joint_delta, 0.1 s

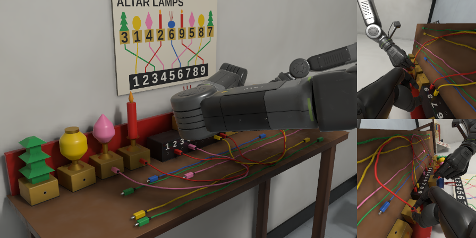R joints 102 56 -115 93 110 -25 -80, 589 -251 93, 64 -10 -76, 3 99 -10, 0, tips 12 38 123, 16 60 126, 6 45 62, -10 43 56, -22 42 51. L joints 79 18 -80 88 62 -43 -38, 575 -84 127, 65 -8 -75, 12 99 0, 8, tips 15 -30 124, 15 -64 125, 6 -43 71, -10 -41 62, -21 -40 57. Torso joints 262. Base. Camera -154 809 469, 70 -64 -30, -68 -74 -1

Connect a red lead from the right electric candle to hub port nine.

R499439469471497541527501t504512496i501488496m500500501r500500500l501499500 L508569512574522481500501t500500500i500500500m500500503r500500502l500500502 T498 B500500500
